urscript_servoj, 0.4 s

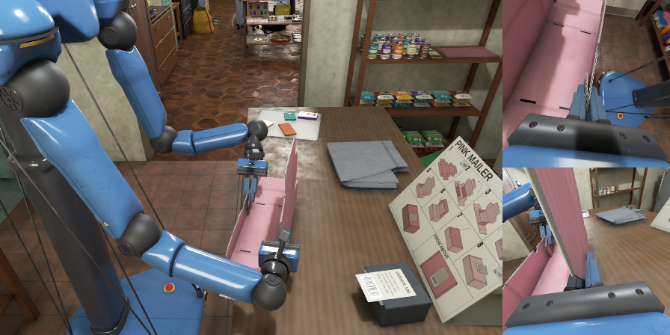R joints 17 17 66 79 -94 80, 558 -133 884, 20 96 -18, 98 -20 3, 6. L joints 0 7 96 43 -105 93, 453 66 849, -10 -66 -74, -99 15 1, 10. Torso joints 673. Base. Camera 504 -820 1571, -4 83 -56, 100 3 -2
servoj([0.2953, 0.2992, 1.1452, 1.3783, -1.6352, 1.3993]) # right
rq_move(239) # right
servoj([-0.0052, 0.1144, 1.6798, 0.7574, -1.8351, 1.6247]) # left
rq_move(228) # left
set_torso([0.673])
set_base([0.000, 0.000, 0.0000])

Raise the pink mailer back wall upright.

servoj([0.2915, 0.2986, 1.1397, 1.3860, -1.6341, 1.4004]) # right
rq_move(254) # right
servoj([-0.0100, 0.1175, 1.6769, 0.7557, -1.8316, 1.6274]) # left
rq_move(146) # left
set_base([0.000, 0.000, -0.0001])
